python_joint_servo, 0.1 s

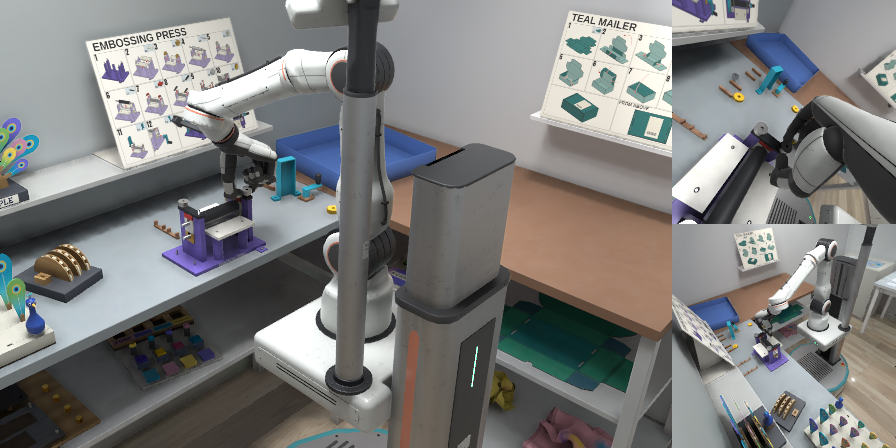R joints -9 -4 121 -64 85 85, 487 -67 136, 0 0 -100, 9 -100 0, 11, tips 25 45 154, 25 92 157, 9 62 101, -14 57 88, -31 57 80. Torso joints 401. Base. Camera -753 970 889, 60 -66 -46, -73 -68 2
arm.servo_j([-0.160, -0.072, 2.108, -1.111, 1.476, 1.488])
arm.gripper.move(0.011)
arm.move_thumb(0.025, 0.045, 0.154)
arm.move_index(0.025, 0.092, 0.157)
arm.move_middle(0.009, 0.062, 0.101)
arm.move_ring(-0.014, 0.057, 0.088)
arm.move_little(-0.031, 0.057, 0.080)
torso.move(0.401)
base.move(0.000, 0.000, 0.000)

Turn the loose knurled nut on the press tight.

arm.servo_j([-0.162, -0.112, 2.151, -1.109, 1.476, 1.492])
arm.gripper.move(0.010)
arm.move_thumb(0.024, 0.044, 0.154)
arm.move_index(0.025, 0.089, 0.156)
arm.move_middle(0.009, 0.062, 0.102)
arm.move_ring(-0.014, 0.057, 0.090)
arm.move_little(-0.031, 0.057, 0.081)
base.move(0.000, 0.000, 0.001)
